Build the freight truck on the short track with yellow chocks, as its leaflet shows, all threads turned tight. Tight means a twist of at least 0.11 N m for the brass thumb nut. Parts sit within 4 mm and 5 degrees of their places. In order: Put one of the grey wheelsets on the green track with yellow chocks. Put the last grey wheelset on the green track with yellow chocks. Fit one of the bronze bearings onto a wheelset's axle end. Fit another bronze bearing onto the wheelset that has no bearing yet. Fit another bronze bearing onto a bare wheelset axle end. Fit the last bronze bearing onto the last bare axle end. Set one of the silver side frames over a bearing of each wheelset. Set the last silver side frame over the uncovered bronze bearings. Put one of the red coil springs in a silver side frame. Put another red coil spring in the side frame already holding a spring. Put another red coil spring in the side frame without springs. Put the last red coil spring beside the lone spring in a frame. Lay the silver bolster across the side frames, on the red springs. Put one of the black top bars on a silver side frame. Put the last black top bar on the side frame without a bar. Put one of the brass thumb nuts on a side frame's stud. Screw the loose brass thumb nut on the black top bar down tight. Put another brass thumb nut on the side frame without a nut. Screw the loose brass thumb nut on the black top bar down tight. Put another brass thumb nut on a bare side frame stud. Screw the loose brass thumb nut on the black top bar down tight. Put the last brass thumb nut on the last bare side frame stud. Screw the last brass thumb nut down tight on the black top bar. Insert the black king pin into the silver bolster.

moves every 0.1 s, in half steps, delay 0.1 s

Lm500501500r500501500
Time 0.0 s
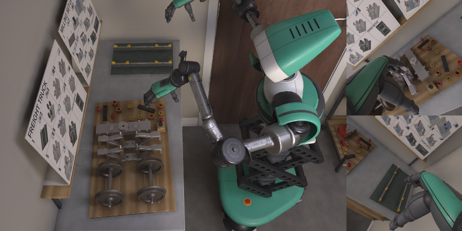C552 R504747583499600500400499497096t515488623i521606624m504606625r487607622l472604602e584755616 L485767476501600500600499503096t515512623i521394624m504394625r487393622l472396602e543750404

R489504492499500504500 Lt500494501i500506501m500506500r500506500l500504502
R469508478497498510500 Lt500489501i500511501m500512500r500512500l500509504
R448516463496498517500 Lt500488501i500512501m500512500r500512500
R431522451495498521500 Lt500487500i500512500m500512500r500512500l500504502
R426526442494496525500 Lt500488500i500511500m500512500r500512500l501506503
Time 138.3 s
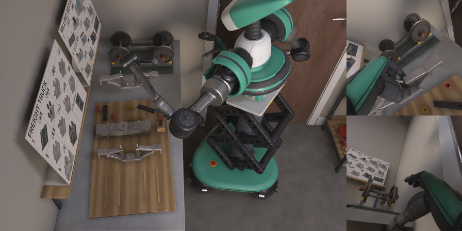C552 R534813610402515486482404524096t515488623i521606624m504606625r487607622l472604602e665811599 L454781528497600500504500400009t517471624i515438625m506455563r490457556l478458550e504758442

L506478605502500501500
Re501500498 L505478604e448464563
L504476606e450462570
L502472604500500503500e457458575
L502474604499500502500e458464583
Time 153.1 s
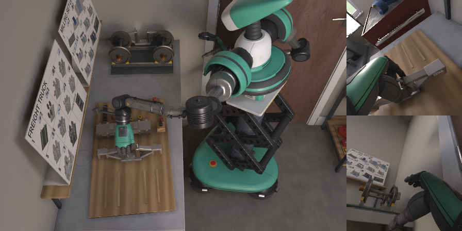C552 R534813610402515486483404524096t515488623i521606624m504606625r487607622l472604602e665811599 L443806440495600500489500599010t515472624i515438625m506456574r490460566l479461559e520736437

L500492500m500500497r500500497l501500497
L502480501m500500497r500500497l501499498
L500466500501500496500m500500497l501499498
L500456500501500491500m500500497r500500497l500500498
L501448506501504488500
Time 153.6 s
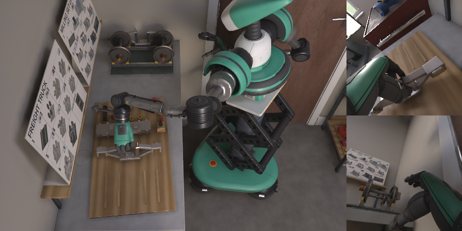C552 R534813610402515486482404524096t515488623i521606624m504606625r487607622l472604602e665811599 L443802440497600500489499599009t517471624i515438625m506456569r490460561l479460555e520736437

L502442514502512487500t499478492m500500497r500499497l500500498
L504446522501522488500
L509456533499530494500
L511466540500534497500m500500497r499499498l500499499
L511468540500536497500
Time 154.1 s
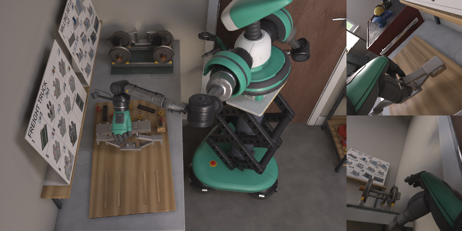C552 R534813610402515486482404524096t515488623i521606624m504606625r487607622l472604602e665811599 L444789447505600500511500599010t517472624i515439625m506455567r490459557l479460552e522733437

L511468540500536497500
L512468538500536497500m500500497r500498499l500499499
L511468540501536498500
L511468540500536500500
L511470540498536499500
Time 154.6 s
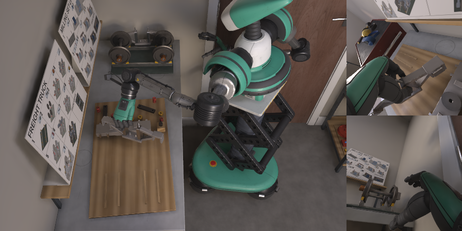C552 R534813610402515486482404524096t515488623i521606624m504606625r487607622l472604602e665811599 L447782457506600498541500591010t517472624i515439625m506455564r490457556l478458551e527730436

L511470540500536497500
L510470541501536498500
L512472542501536498500
L513474544501536498500
L512474545498536499500
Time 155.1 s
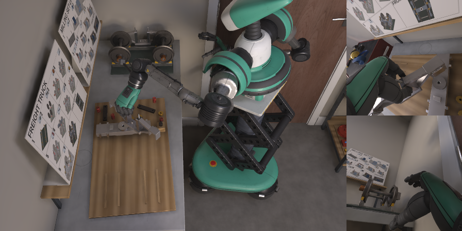C552 R534813610402515486482404524096t515488623i521606624m504606625r487607622l472604602e665811599 L450775468505600496570499572010t517472624i515439625m506455564r490457556l478458551e532730435

L512476545498536499500
L513480548501536498500
L513482551501536498500
L515484552502536501500t498477492
L513486554502536501500
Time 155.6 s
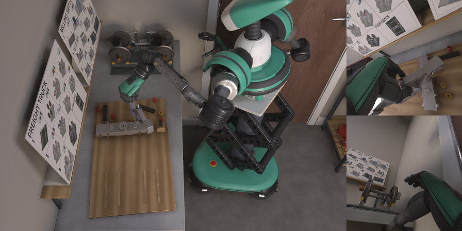C552 R534813610402515486482404524096t515488623i521606624m504606625r487607622l472604602e665811599 L453770482503600495591499540010t517472624i515439625m506455564r490457556l478458551e534732433

L513486554500536500500
L514488556500536500500
L514490556502536501500
L514492556502536501500
L514492556500536500500
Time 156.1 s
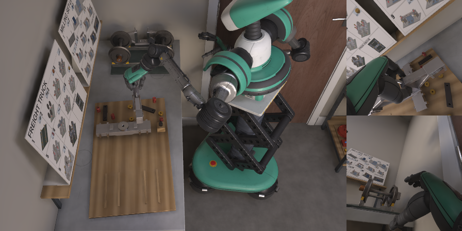C552 R534813610402515486482404524096t515488623i521606624m504606625r487607622l472604602e665811599 L457768498500600496600500507010t516472624i515439625m506455564r490457556l478458551e531736433

L512492555500536500500
L510494556500536500500
L506494553500536500500
L507494552500536500500
L507494552500536500500
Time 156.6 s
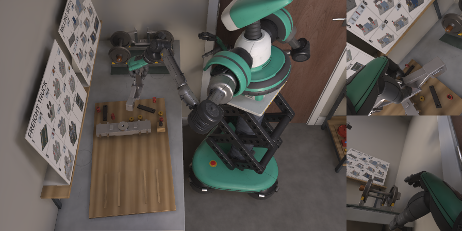C552 R534813610402515486482404524096t515488623i521606624m504606625r487607622l472604602e665811599 L459767513499600496596500473010t516472624i516439625m506455564r490457556l478458551e523740434

L506492551500536500500
L504494550501536498500
L504494550501536498500
L504494550500536500500
L504496550498536499500
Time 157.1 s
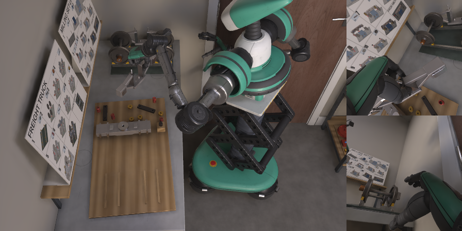C552 R534813610402515486482404524096t515488623i521606624m504606625r487607622l472604602e665811599 L460767527499600497581500441010t516472624i516439625m506455564r490457556l478458551e510747439

L503496551498536499500
L502496553500536500500
L503496554499536502500
L505496555499536502500
L506498558500536500500e450540560
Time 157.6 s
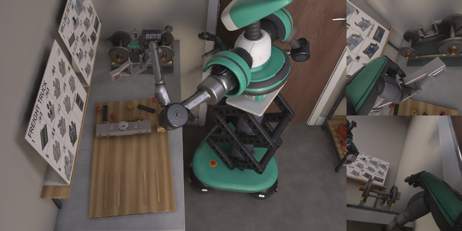C552 R534813610402515486482404524096t515488623i521606624m504606625r487607622l472604602e665811599 L461767541498600498556499417010t516472624i516439625m506455564r490457556l478458551e494762453

L506498561500536500500
L507498563499536502500
L507500566500536503500
L508502569500534503500
L508500569500534503500
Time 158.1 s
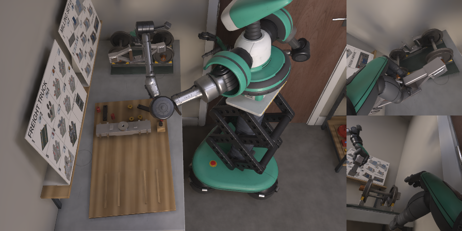C552 R534813610402515486482404524096t515488623i521606624m504606625r487607622l472604602e665811599 L462767557498600498528499404010t516472624i516439625m506455564r490457556l478458551e485768467

L507514566500534503500
L506536561502530501500
L505554545502520501500
L503566524
L501564508
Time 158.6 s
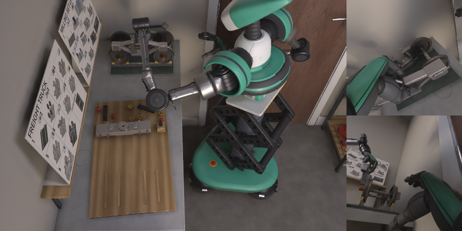C552 R534813610402515486482404524096t515488623i521606624m504606625r487607622l472604602e665811599 L464779573497600499503499400010t515472624i516439625m506455563r490457556l478458551e481776481

L502552504
L501538506
L500530507
L501518506
hold
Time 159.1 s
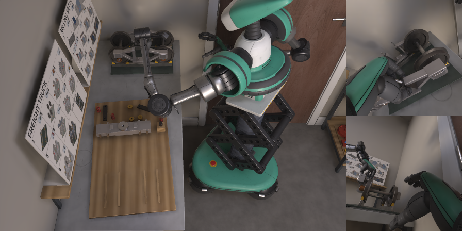C552 R534813610402515486482404524096t515488623i521606624m504606625r487607622l472604602e665811599 L464791575497600500503500400010t515472624i516439625m506455563r490457556l478458551e483780479

L503496500500502503500
hold
hold
L500500503497498500500
L498504506496494499500
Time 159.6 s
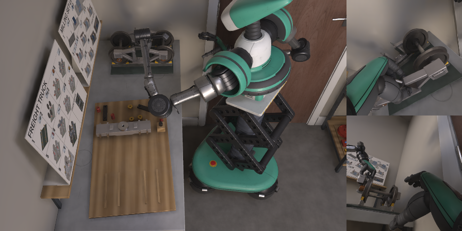C552 R534813610402515486482404524096t515488623i521606624m504606625r487607622l472604602e665811599 L464791575497600499503499400010t515472624i516439625m506455563r490457556l478458551e483780479

L500508507497494498500
L500510503498496499500
L502512501
L500512500499500502500t501477492
L500512500
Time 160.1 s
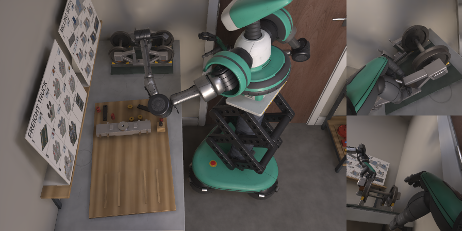C552 R534813610402515486482404524096t515488623i521606624m504606625r487607622l472604602e665811599 L464795576498600497506497400010t515472624i516439625m506455563r490457556l478458551e483781480

L502512501
L502512501
L501508506
L500502507
L500496510
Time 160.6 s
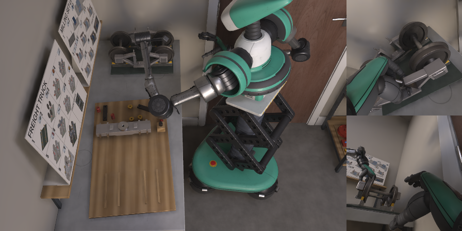C552 R534813610402515486482404524096t515488623i521606624m504606625r487607622l472604602e665811599 L464799577499600497506497400010t515472624i516439625m506455563r490457556l478458551e483783480

L501496508
L502500504
L503504502
L503504502
L502502501
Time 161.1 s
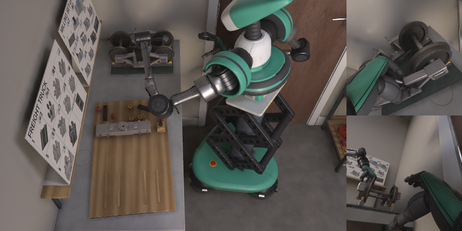C552 R534813610402515486482404524096t515488623i521606624m504606625r487607622l472604602e665811599 L464800578498600497506497400010t515473624i516440625m506455563r490457556l478458551e483783481

Lt502476492i503520492
hold
hold
L500496500
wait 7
L500498500500500500500t501478493i503518493
Lt500490498i501508498
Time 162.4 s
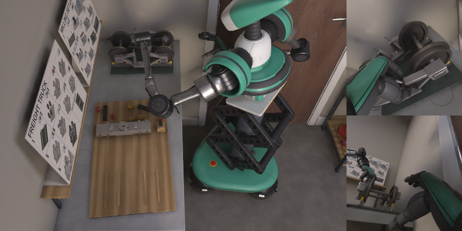C552 R534813610402515486482404524096t515488623i521606624m504606625r487607622l472604602e665811599 L463800578499600497506497400010t515473624i516440625m506455563r490457556l478458551e483783481

Lt500501500i500499500
Lt500501500
Lt500501500i500498500
L503500500t500501500i500498500
Lt500503500i500496500
Lt500508500i500491500m500502504r500502504l501502502
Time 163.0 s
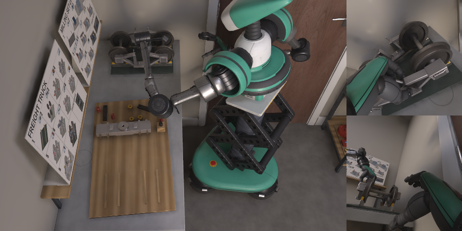C552 R534813610402515486482404524096t515488623i521606624m504606625r487607622l472604602e665811599 L463800578499600497506497400015t515475624i516436625m506455563r490457556l478458551e483783481

Lt500506500i500491500m500501505r500501504l501503504
Lt500502500m500501510r500502507l500501504
Lm500500509l500501503
Lm500498508r500500503
Lm500499507r500500502l500500502
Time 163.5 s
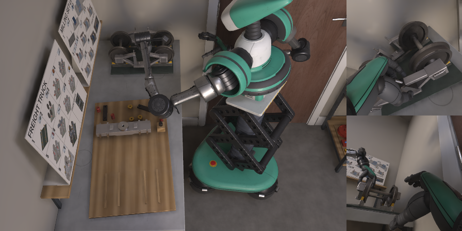C552 R534813610402515486482404524096t515488623i521606624m504606625r487607622l472604602e665811599 L464800578499600497506497400024t515480624i516427625m506457573r490460563l478461556e483783481

L500496497r500500502l500500502
L498490496m500500504r500500502
L498476496m500500503r500500502l501500502
L498460499m500500499
L500448500m500500497
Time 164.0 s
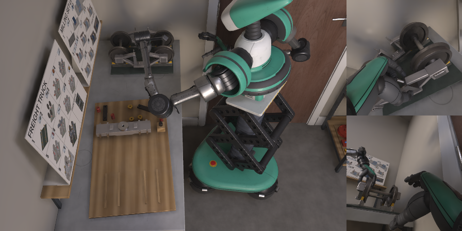C552 R534813610402515486483404524096t515488623i521606624m504606625r487607622l472604602e665811599 L463797577499600497506497400024t515480624i516427625m506456580r490459565l478461558e483782481

L500442500m500500496l500500501
L498450499
L500464500m500501498
L500480500m500501498
L500492500
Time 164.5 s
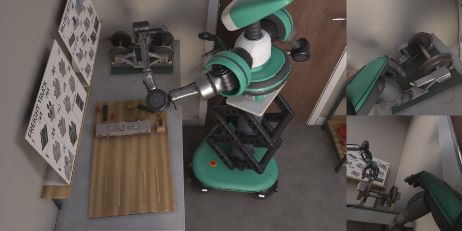C552 R534813610402515486483404524096t515488623i521606624m504606625r487607622l472604602e665811599 L463784578498600497506497400024t515480624i516427625m506456576r490459566l478461560e480778485

L500498500
hold
hold
R500490500e500492503 L500490500e502496504
R501474498e503478507 L501472498e506488509
R501458498e503466507 L501456498502498501500e511478513
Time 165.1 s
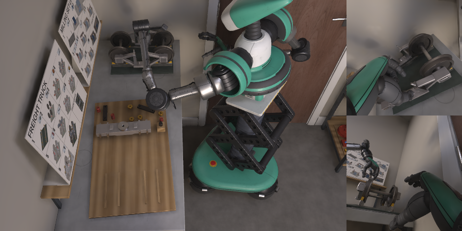C552 R534811610402514486483404524096t515488623i521606624m504606625r487607622l472604602e665809600 L463782578498600497506497400024t515480624i516427625m506456574r490459566l478461560e481776487

R503456500e503460507 L503454500e512472514
R502462501e500460507 L503462500e514472512
R500476500e498468506 L497478500498500499500e513478509
Re499484504 L496496502e509494509
Le503506507
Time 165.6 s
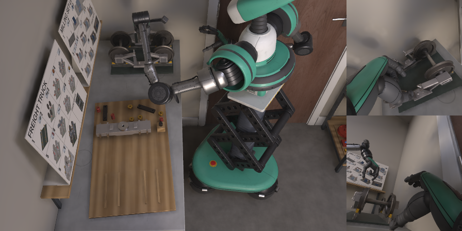C552 R534801610402514486483404524096t515488623i521606624m504606625r487607622l472604602e666800601 L463772577498600497507497400024t515480624i516427625m506456574r490459566l478461560e484771489

R499502502
R499498502
hold
L499500494499502502500t500496500i500503500
L486506478501504506500t500495500i500505500
